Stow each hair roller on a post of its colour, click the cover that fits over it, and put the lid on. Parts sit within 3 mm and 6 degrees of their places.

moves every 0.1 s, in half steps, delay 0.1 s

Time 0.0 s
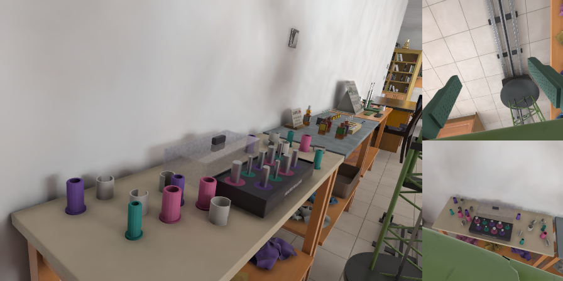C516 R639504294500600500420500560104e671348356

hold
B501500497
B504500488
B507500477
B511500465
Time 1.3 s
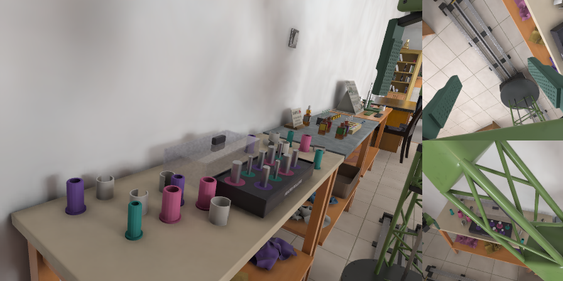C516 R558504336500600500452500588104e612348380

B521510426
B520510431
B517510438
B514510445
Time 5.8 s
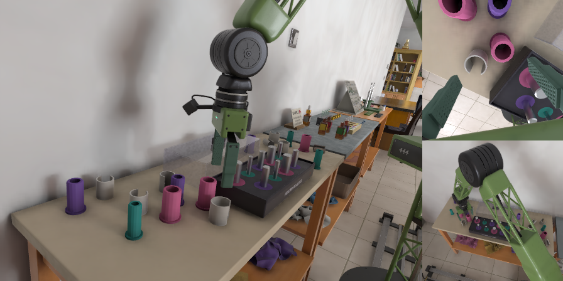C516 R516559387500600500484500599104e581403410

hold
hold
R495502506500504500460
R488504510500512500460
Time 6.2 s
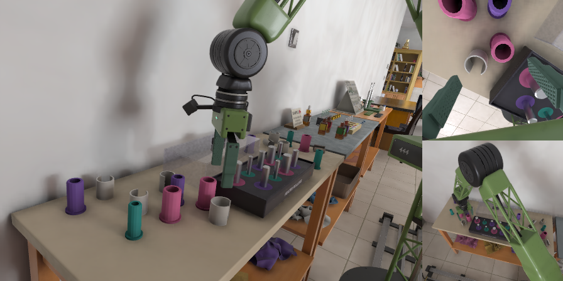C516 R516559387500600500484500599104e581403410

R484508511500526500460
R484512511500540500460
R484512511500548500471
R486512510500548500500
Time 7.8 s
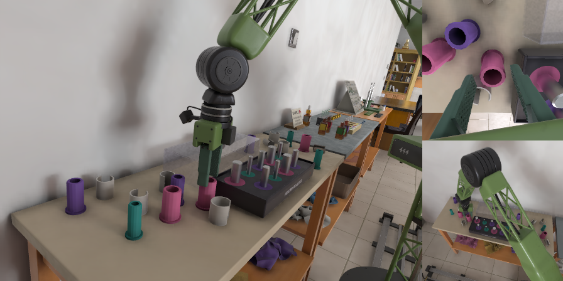C516 R510570392500600500537500593052e573412412

R500530500
R500518500
hold
R500504500
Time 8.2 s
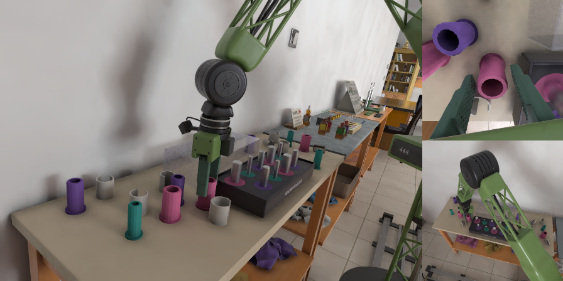C516 R510574392500600500537500593052e571415411

hold
hold
R500500500500500500481
hold
hold
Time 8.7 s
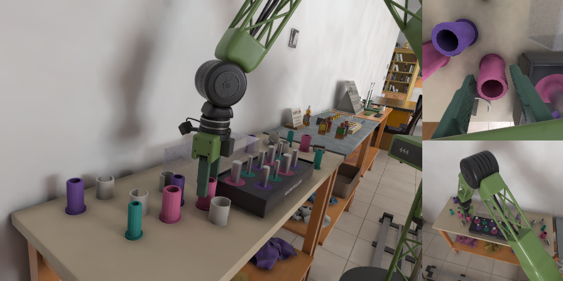C516 R510574392500600500537500593039e571415411

hold
R500498500500500500495
R500486500
R500468500
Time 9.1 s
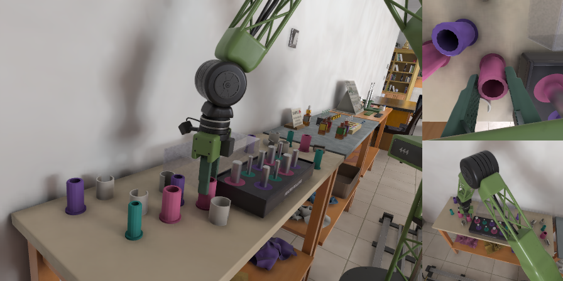C516 R510573392500600500537500593036e571414411

R500436500
R503410503
R521394515
R543396531
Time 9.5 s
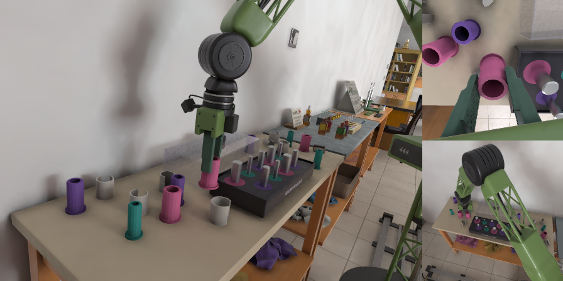C516 R511556393500600500537500593036e581402415

R570420552
R591452567
R601480574
R606494577
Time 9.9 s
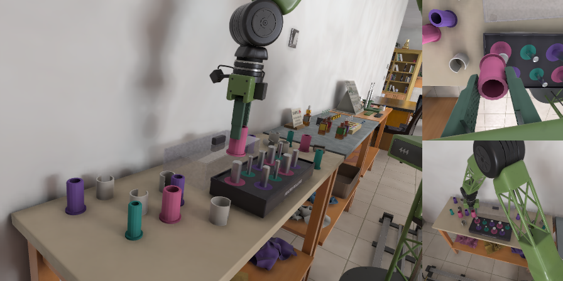C516 R530543407500600500537501593036e595386424

R604502578
R604504576
R594506570
R583510563
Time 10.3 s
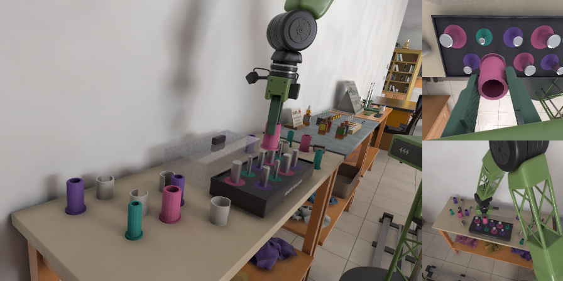C516 R552544423500600500537501593036e604378433

R567514549
R551516537
R530518523
R514516511
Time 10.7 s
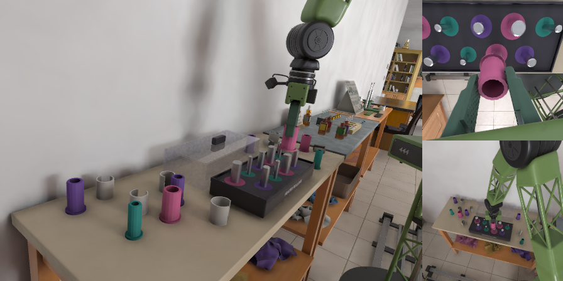C516 R564547431500600500537500593036e605376438

R505510503
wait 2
R500500500
hold
R498506501
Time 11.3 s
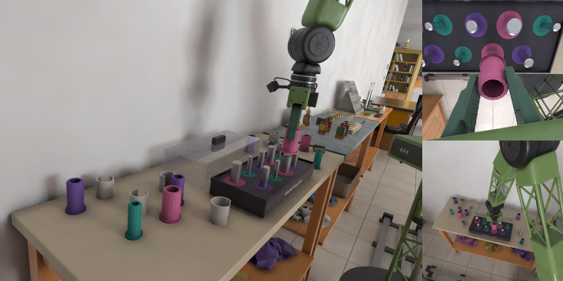C516 R565548432500600500537500593036e604377438

R498514501501500502500
R498520501
R500524500
R500536500
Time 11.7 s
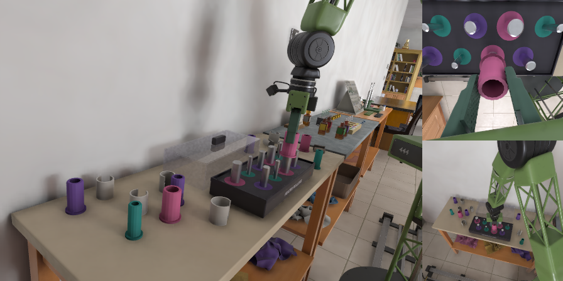C516 R564553432499600500537500593036e601380437

R500548500
R500546500
R500538500
R500524500
